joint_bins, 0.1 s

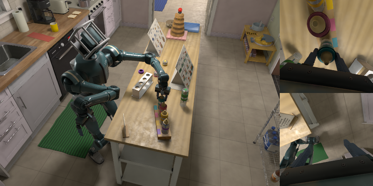R joints 86 -24 63 115 82 114 78, 349 -395 254, 0 -1 -100, 16 -99 1, 110. L joints 85 34 -82 77 -95 94 145, 551 200 139, 0 0 -100, -98 -21 0, 55. Torso joints 372. Base. Camera 1091 -897 1297, -42 61 -67, 83 56 0

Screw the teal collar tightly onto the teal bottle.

128 128 128 128 128 128 128 255 128 128 127 128 128 128 88 100 128 128 128 128
